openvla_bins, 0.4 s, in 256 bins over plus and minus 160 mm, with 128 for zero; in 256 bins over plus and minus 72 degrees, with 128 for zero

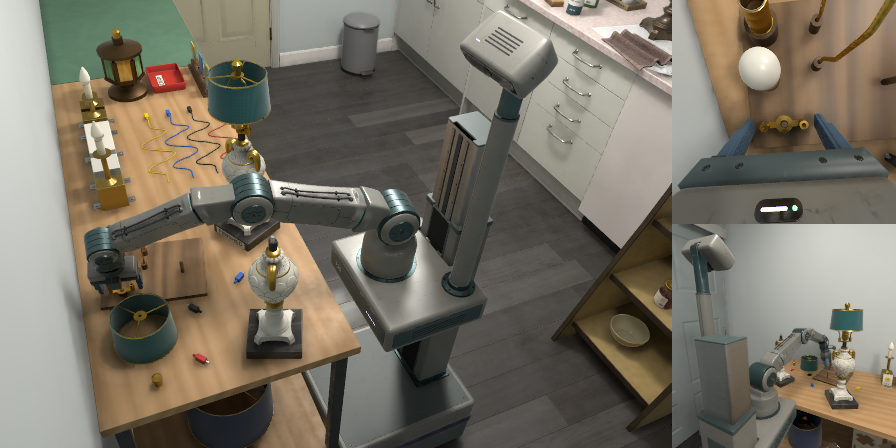R -557 162 1516, -12 50 86, 97 -11 21, 86. Base. Camera 1204, 5 -74 -67

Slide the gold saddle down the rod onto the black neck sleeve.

128 128 128 128 128 128 143 128 128 128
